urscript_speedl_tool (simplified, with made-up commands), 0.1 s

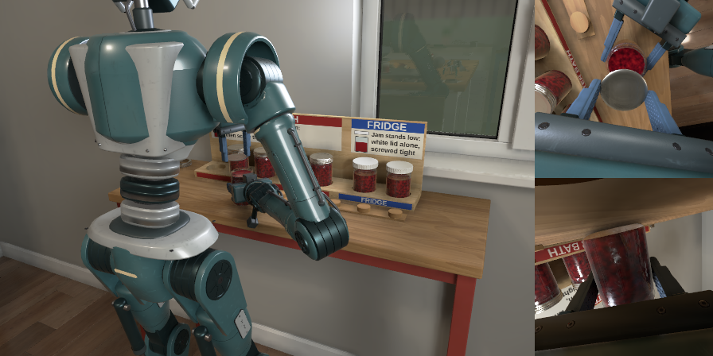R -98 473 1188, -34 18 92, -94 1 -34, 68. L -110 382 1200, 0 100 0, -82 0 -57, 64. Base. Camera 531, -2 36 93, 100 5 0

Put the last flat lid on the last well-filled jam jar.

right: speedl(in_tool([0.000, 0.000, 0.000, 0.00, 0.00, 0.00]), a=5)
right: rq_move(123)
left: speedl(in_tool([-0.004, -0.006, 0.031, 0.00, 0.00, 0.00]), a=5)
left: rq_move(111)
set_base([0.000, 0.000, 0.00])
